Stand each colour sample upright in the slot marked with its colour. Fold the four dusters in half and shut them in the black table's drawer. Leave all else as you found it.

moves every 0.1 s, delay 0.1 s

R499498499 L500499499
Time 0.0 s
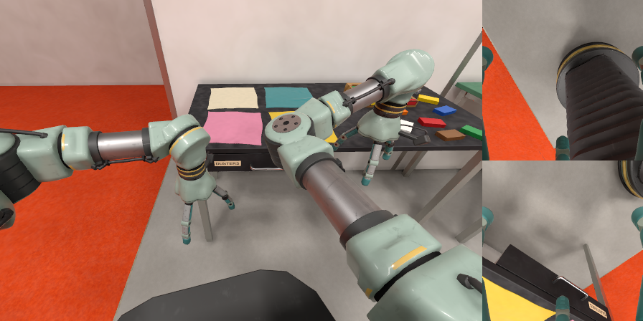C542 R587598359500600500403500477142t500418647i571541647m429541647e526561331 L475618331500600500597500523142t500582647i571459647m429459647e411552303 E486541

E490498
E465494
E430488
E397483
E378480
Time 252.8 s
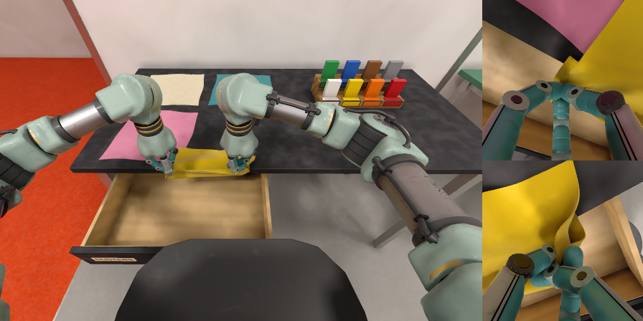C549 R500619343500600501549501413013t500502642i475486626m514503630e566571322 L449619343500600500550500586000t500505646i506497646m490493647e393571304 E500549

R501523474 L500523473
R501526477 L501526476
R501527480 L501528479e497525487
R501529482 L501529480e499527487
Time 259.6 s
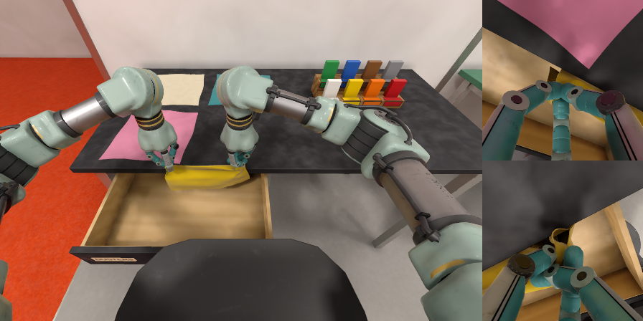C549 R501615347500600500550500413014t500502642i475487626m514503631e566569322 L449615347500600500550500586000t500505646i506497646m490493647e394570305 E500549

R501504495505500500500 L501504496506500500500
R501509493510501500500 L500509493510500500500
R500513491513501501500 L500512491512500500500
R501517490515501500500e506525493 L500515490514500499500
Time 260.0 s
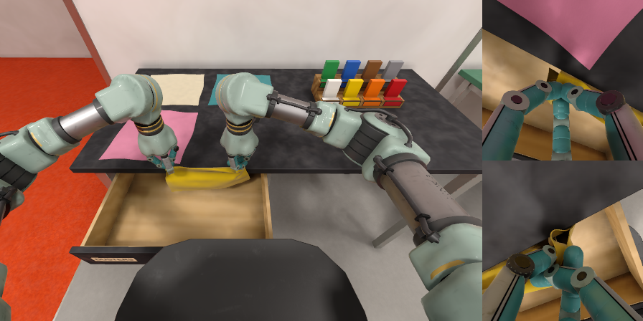C549 R501617345500600507550506413013t500502642i475487626m514503631e566570322 L449617346500600507550494586000t500505646i506497646m490493647e393572304 E500549

R501519489515500500500 L501517490514500499500
R501520489512500500500 L500518490513500499500
R501520489509500500500 L501518489510500500500
R501517487 L501515487505500500500
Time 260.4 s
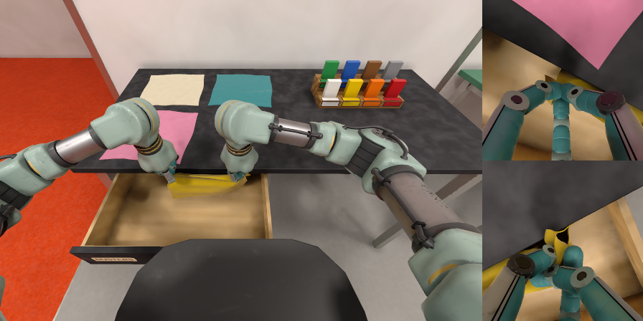C549 R501624343500598522549519415014t500502642i475487626m514503630e569578320 L449623343501598522550481584000t500505646i506497646m490493647e389580298 E500549

R501514484500500500500 L501512484500500500500
R501511481497500500500 L501509481497500500500
R501510479496500500500 L501508479495500500500e498506495
R500510479495500500500 L501509478495500501500
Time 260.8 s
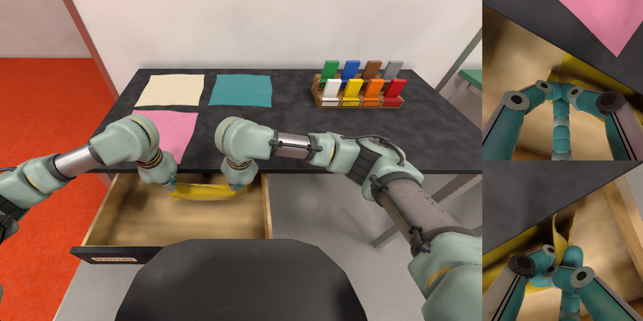C549 R501629338500597523549520415014t500502642i475487626m514503630e569582319 L449628339501597523550480584000t500505646i506497646m490493647e387584295 E500549

R500511479495500500500 L500510479495500500500
R500511480495500500500 L500512480495500500500
R501512480495500501500 L500512480495500500500
R501512480495500500500 L501512480495500500500
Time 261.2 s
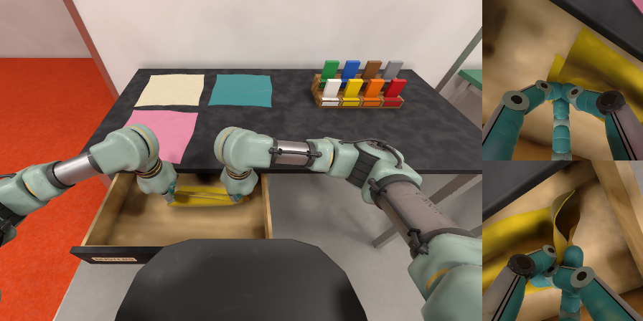C549 R500633332500598518549515414014t500502642i475487626m514503630e569584318 L449632332501598517550485585000t500505646i506497646m490493647e386586293 E500549

R501513481495500500500 L501512480496500501500
R501512481496500500500 L501513480496500500500
R501512481496500500500e500515494 L501513480496500500500
R501512480495500500500e501516493 L501513481495500500500
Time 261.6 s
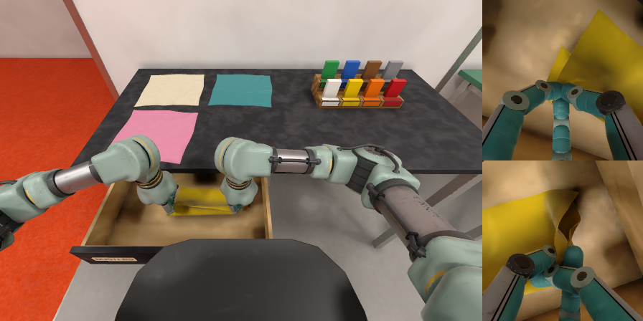C549 R500637325500599512549511414014t500502642i475487626m514503630e570587317 L449636326500599513550489586000t500505646i506497646m490493647e385588291 E500549

R501512481495500500500e500515493 L501513481495500500500
R500512481495500500500e500512494 L501513481495500500500
R500513481496500500500 L501513480495500500500
R500512481496500500500 L501512480495500500500
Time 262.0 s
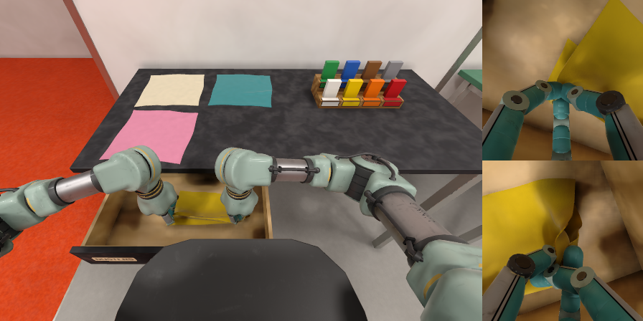C549 R500642319500600507549506413014t500502642i475487626m514503630e570591315 L449641320501600507550493586000t500505646i506497646m490493647e385590288 E500549

R501512481496500500500 L500512481496500501500
R501510483496500501500 L500510483496500500500
R501509485496500501500 L501509485
R501507488 L501507488497500500500
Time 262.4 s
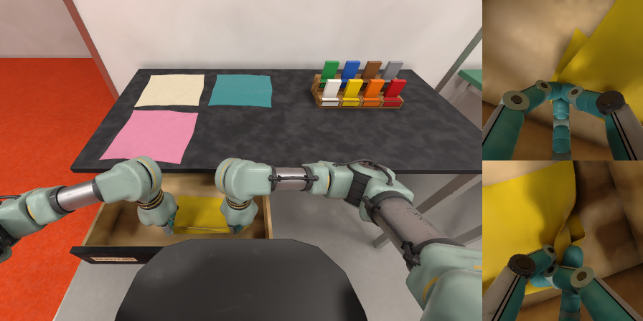C549 R500646314500600502549502413014t500502642i475487626m514503630e570594313 L449645314500600502550498586000t500505646i506497646m490493647e384592286 E500549

R501505491498500500500 L501505491
hold
hold
hold
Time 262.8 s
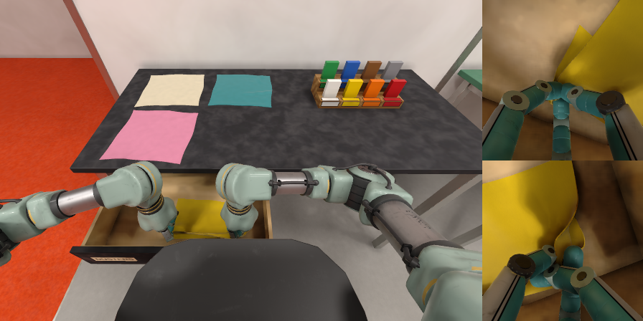C549 R500648311500600500549500413014t500502642i475487626m514503630e570596312 L449647311500600500550500586000t500505646i506497646m490493647e384593285 E500549

hold
R501498498 L501498498
L500497497
R501496497500499500500 L500495496
R501495496 L500493495
R501494495 L501492495
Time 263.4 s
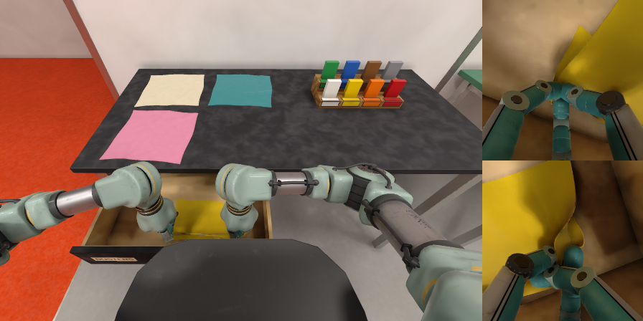C549 R500648310500600500549500413014t500502642i475487626m514503630e570596312 L449647310500600500550500586000t500505646i506497646m490493647e384593285 E500549

R501493494 L501491495
R501494495 L500491495
R501494495 L500492495500500501500
R501495496 L500493495
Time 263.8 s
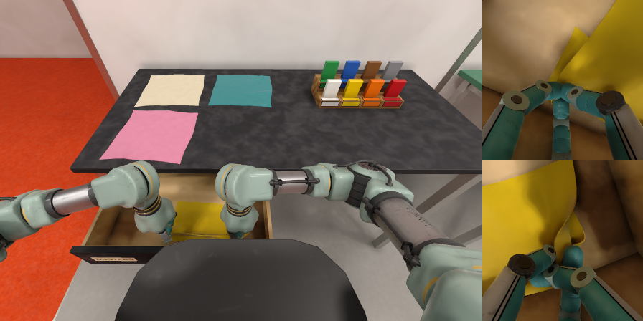C549 R500646309500600500550500413014t500502642i475487626m514503630e570595313 L449644309500600500551500586000t500505646i506497646m490493647e383591285 E500549

hold
R501497498 L501496498
hold
hold
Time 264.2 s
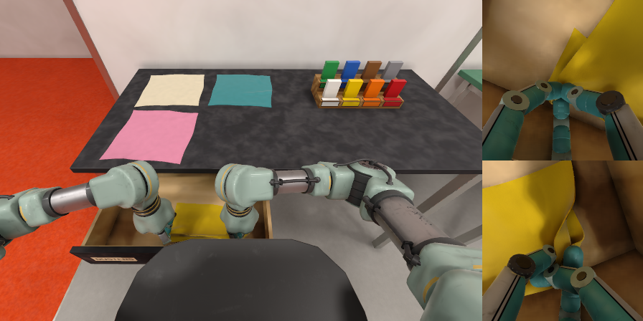C549 R500645308500600500550500413014t500502642i475487626m514503630e570594314 L449643308500600500550500586000t500505646i506497646m490493647e383590286 E500549

hold
R501495499 L500495499
R501491499 L500491499
R500485499 L500486500
R500480499500500499500 L501482500
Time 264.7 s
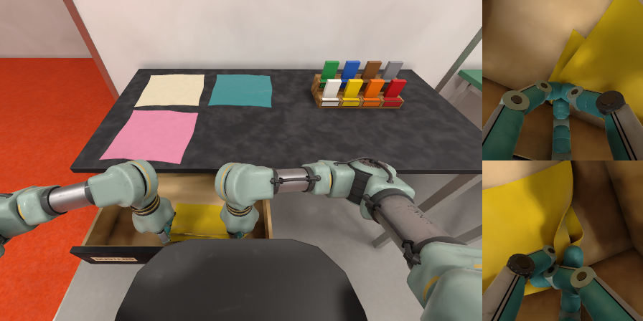C549 R501644308500600500550500413014t500502642i475487626m514503630e570593314 L449642308500600500550500586000t500505646i506497646m490493647e383589286 E500549

R500476499 L501477500
R501472499 L501474500499500500500
R501471497497500500500e498478509 L501472499497500500500e499482510
R501470495494500500500 L501471497494500500500
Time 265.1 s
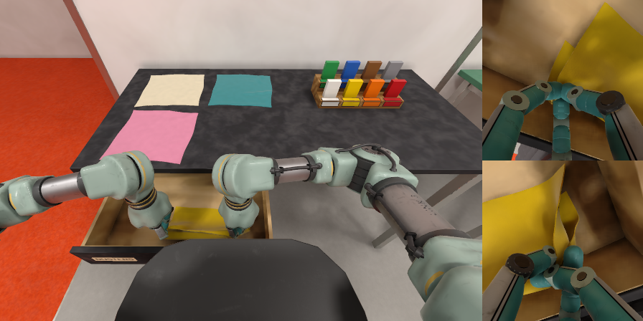C549 R500636308501600500550500413014t500502642i475487626m514503630e569586317 L449635308500600500550500586000t500505646i506497646m490493647e382585289 E500549

R501471494491500500500 L501471495492500500500
R500470494490500500500 L501471494490500500500
R500472492489500500500 L501473492489500500500
R500475490488500500500 L500475490488500500500
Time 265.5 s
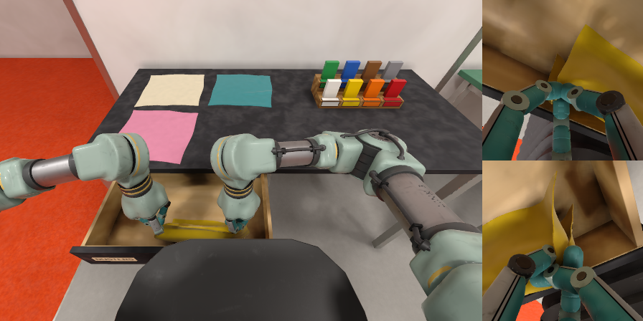C549 R500627306501600491550492414014t500502642i475487626m514503630e569578320 L449626307500600491551508586000t500505646i506497646m490493647e382577292 E500549

R501481485487500500500 L500481485486500500500
R501488481485500500500 L501487481485500500500
R501494479485500500500 L501492479485500500500
R501498480486500500500 L501495480486500500500
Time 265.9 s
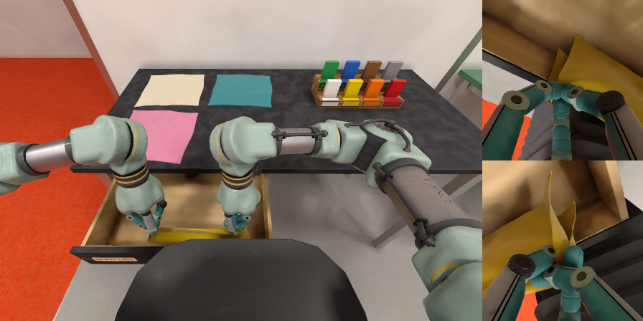C549 R500621301501597476550479416014t500502642i475487626m514503630e569573321 L449620302500597476550521584000t500505646i506497646m490493647e382571295 E500549

R501499484489500500500 L501497483488500500500
R501499487491500500500 L501498487491500500500
R501499492 L501498492
hold
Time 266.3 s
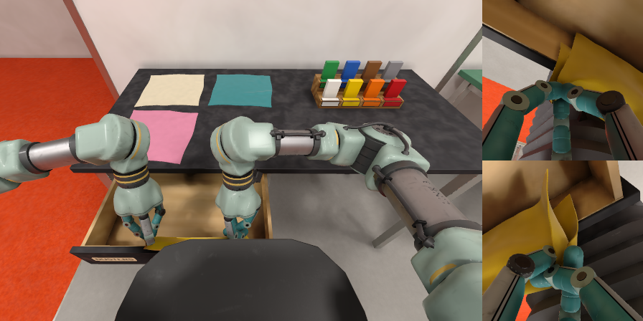C549 R500621296501593464550468419014t500502642i475487626m514503630e569575321 L449619296500593464551531580000t500505646i506497646m490493647e383570295 E500549

hold
hold
hold
hold
